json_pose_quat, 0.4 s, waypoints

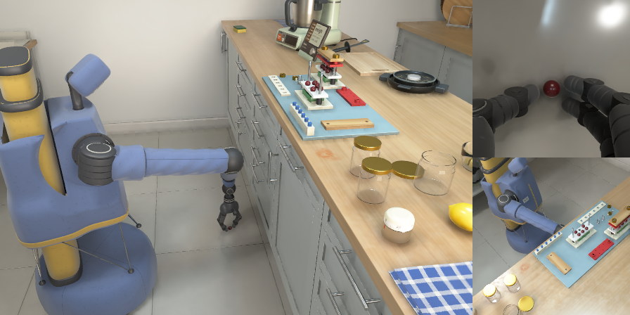R 748 111 23, 1 0 -100, -100 4 -1, 28, tips 0 -26 176, 15 25 178, -15 25 178. Base. Camera -9 -1606 1518, 37 79 -48, 91 -42 0
{"arm": {"position": [0.748, 0.111, 0.023], "rotation": [0.002, -0.691, 0.723, -0.003], "gripper": 0.028, "thumb": [0.000, -0.026, 0.176], "index": [0.015, 0.025, 0.178], "middle": [-0.015, 0.025, 0.178]}, "base": [0.000, 0.000, 0.000]}

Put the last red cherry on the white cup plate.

{"arm": {"gripper": 0.021, "thumb": [0.000, -0.021, 0.176], "index": [0.015, 0.019, 0.177], "middle": [-0.015, 0.019, 0.177]}}
